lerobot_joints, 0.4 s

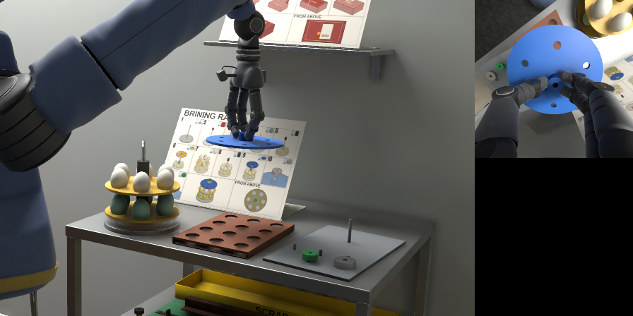R joints 129 15 -114 99 -71 35 89, 729 35 1073, 1 0 -100, 11 99 0, 19, tips 0 -22 176, 15 19 177, -15 22 178. Torso joints 563. Base. Camera -305 -1405 1358, 56 80 -20, 82 -57 4
{"j1.pos": 129.3, "j2.pos": 14.5, "j3.pos": -113.6, "j4.pos": 99.4, "j5.pos": -71.2, "j6.pos": 34.6, "j7.pos": 89.3, "grip.pos": 13, "thumb_x.pos": 0.0, "thumb_y.pos": -21.6, "thumb_z.pos": 176.3, "index_x.pos": 15.2, "index_y.pos": 19.0, "index_z.pos": 177.3, "middle_x.pos": -15.2, "middle_y.pos": 21.7, "middle_z.pos": 178.3, "t1.pos": 563.5, "forward.pos": 0.0, "left.pos": 0.0, "turn_left.pos": 0.0}

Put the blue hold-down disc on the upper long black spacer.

{"j1.pos": 132.9, "j2.pos": 9.8, "j3.pos": -110.3, "j4.pos": 103.2, "j5.pos": -67.8, "j6.pos": 38.1, "j7.pos": 98.6, "grip.pos": 3, "thumb_x.pos": 0.0, "thumb_y.pos": -10.8, "thumb_z.pos": 172.4, "index_x.pos": 15.2, "index_y.pos": 12.3, "index_z.pos": 174.8, "middle_x.pos": -15.2, "middle_y.pos": 11.9, "middle_z.pos": 175.3, "t1.pos": 563.4, "forward.pos": 0.0, "left.pos": 0.0, "turn_left.pos": 0.0}
